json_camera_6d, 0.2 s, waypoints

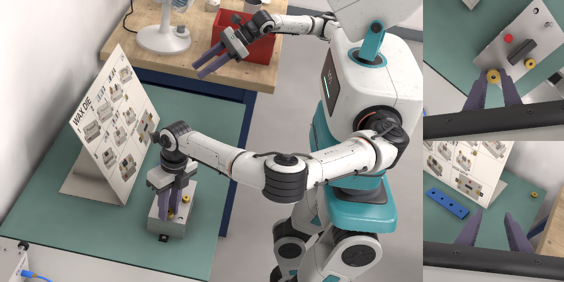R -42 -234 1820, -80 57 16, -31 -63 71, 48. L -113 186 1451, -12 77 63, 70 -38 60, 27. Base. Camera 1150, 13 -77 -63
{"right": {"position": [-0.042, -0.234, 1.820], "rotation": [-0.512, -0.520, -0.684, -0.307, -0.633, 0.711], "gripper": 0.048}, "left": {"position": [-0.113, 0.186, 1.451], "rotation": [-0.699, -0.517, 0.494, 0.704, -0.379, 0.600], "gripper": 0.027}, "base": [0.000, 0.000, 0.000]}

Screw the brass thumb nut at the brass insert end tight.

{"right": {"position": [-0.042, -0.233, 1.820], "rotation": [-0.513, -0.520, -0.683, -0.307, -0.632, 0.711], "gripper": 0.048}, "left": {"position": [-0.113, 0.187, 1.452], "rotation": [-0.311, -0.632, 0.710, 0.942, -0.108, 0.318], "gripper": 0.000}, "base": [-0.001, 0.000, 0.000]}
